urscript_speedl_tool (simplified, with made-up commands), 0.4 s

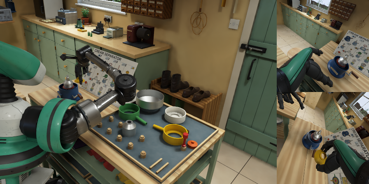R -311 548 1201, -1 100 -1, -38 0 93, 52, tips 15 13 125, 24 80 125, 6 80 125, -10 41 61, -21 40 55. L -607 567 1259, 81 57 11, 14 -1 -99, 96, tips 15 12 123, 23 -106 124, 6 -106 125, -10 -40 66, -21 -39 60. Base. Camera 738, 2 45 89, 100 -5 0

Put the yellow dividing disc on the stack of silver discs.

right: speedl(in_tool([0.082, 0.226, -0.030, 0.01, -0.02, 0.19]), a=5)
right: rq_move(157)
right: set_thumb([0.000, 0.000, 0.000])
right: set_index([0.000, 0.000, 0.000])
right: set_middle([0.000, 0.000, 0.000])
right: set_ring([0.000, 0.000, 0.000])
right: set_little([0.000, 0.000, 0.000])
left: speedl(in_tool([0.000, 0.000, 0.000, 0.00, 0.00, 0.00]), a=5)
left: rq_move(0)
left: set_thumb([0.000, 0.000, 0.000])
left: set_index([0.000, 0.000, 0.000])
left: set_middle([0.000, 0.000, 0.000])
left: set_ring([0.000, 0.000, 0.000])
left: set_little([0.000, 0.000, 0.000])
set_base([0.000, 0.000, 0.000])
